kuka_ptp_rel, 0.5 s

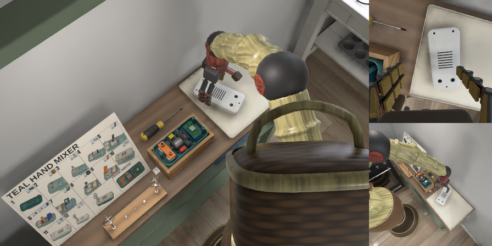R joints 0 19 34 86 1 41 -40, 615 7 134, 0 1 -100, 63 -78 -1, 105. Torso joints 312. Base. Camera -38 339 1439, 39 -13 -91, -33 -94 -1

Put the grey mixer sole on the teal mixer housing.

PTP_REL {A1 2.88, A2 6.68, A3 1.20, A4 -4.29, A5 -0.12, A6 -3.78, A7 -5.36}
